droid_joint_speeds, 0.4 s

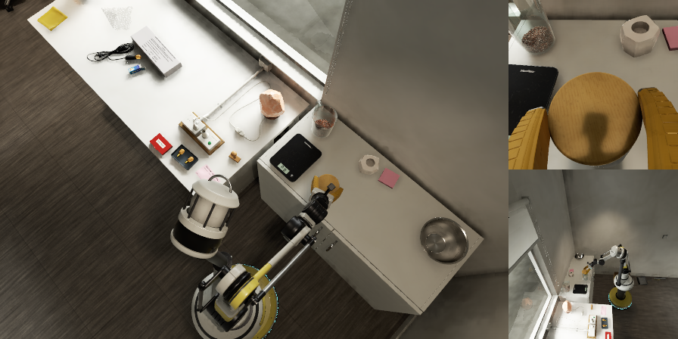R joints -46 16 127 16 47 158, 443 509 174, 32 63 -71, 89 -46 0, 93. Torso joints 10. Camera 203 49 1649, -5 34 -94, 100 2 -5

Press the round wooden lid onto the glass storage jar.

[0.00, 0.00, 0.01, 0.01, 0.00, -0.01, 0.00, 0.000]
